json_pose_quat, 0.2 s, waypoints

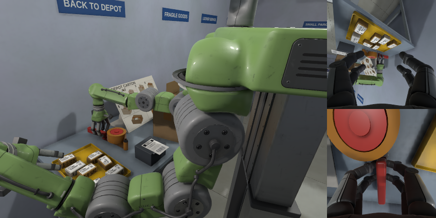R 657 -274 37, 0 4 -100, 15 99 4, 15, tips 18 -15 147, 18 16 146, -18 15 145, -18 -16 146. L 562 170 216, 16 -69 -71, 97 23 0, 80, tips 19 48 147, 18 -48 147, -18 -47 147, -18 48 147. Base. Camera 87 514 614, 23 -88 -41, -97 -26 3
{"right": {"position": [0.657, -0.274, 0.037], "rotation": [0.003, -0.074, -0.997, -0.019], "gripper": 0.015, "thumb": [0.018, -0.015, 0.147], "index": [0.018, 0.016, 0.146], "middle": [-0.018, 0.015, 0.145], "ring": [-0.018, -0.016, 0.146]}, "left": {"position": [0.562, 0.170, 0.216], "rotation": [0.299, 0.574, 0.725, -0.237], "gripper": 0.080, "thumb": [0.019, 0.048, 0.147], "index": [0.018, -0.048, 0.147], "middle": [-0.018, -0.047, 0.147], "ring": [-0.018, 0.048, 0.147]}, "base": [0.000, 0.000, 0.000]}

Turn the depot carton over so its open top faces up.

{"right": {"position": [0.656, -0.271, 0.031], "rotation": [0.003, -0.072, -0.997, -0.016], "gripper": 0.000, "thumb": [0.018, 0.013, 0.132], "index": [0.020, -0.026, 0.118], "middle": [-0.016, -0.022, 0.122], "ring": [-0.016, 0.021, 0.124]}, "left": {"position": [0.561, 0.170, 0.216], "middle": [-0.018, -0.048, 0.147]}}
